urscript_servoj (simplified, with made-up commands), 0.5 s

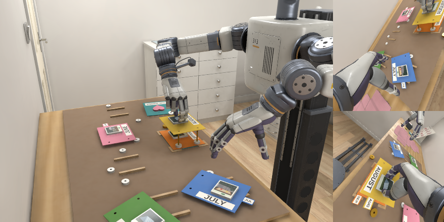R joints 76 40 -79 112 93 -60 -21, 446 -29 92, 0 1 -100, 2 100 1, 39, tips 14 21 124, 24 73 125, 7 75 125, -11 43 57, -22 42 51. L joints 61 93 -58 123 95 -55 -4, 440 349 147, 0 0 -100, -83 56 0, 96, tips 15 12 123, 21 -106 124, 4 -106 125, -13 -107 122, -28 -104 102. Torso joints 670. Base. Camera 815 876 518, -31 -87 -39, -94 34 -2
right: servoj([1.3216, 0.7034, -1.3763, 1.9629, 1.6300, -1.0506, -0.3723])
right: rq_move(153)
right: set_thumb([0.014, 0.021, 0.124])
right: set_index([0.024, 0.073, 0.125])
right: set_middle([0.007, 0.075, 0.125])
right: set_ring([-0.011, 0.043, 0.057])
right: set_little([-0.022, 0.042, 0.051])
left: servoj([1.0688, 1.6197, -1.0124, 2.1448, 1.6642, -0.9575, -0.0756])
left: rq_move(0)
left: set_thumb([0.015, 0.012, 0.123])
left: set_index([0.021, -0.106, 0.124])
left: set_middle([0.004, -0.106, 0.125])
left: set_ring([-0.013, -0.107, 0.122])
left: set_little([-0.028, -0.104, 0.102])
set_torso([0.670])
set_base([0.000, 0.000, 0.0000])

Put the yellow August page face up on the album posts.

right: servoj([1.3103, 0.7035, -1.3811, 1.9608, 1.6201, -1.0425, -0.3776])
right: rq_move(192)
right: set_thumb([0.016, 0.033, 0.121])
right: set_index([0.023, 0.068, 0.124])
right: set_middle([0.006, 0.068, 0.123])
right: set_ring([-0.011, 0.043, 0.056])
set_base([0.000, 0.000, -0.0001])
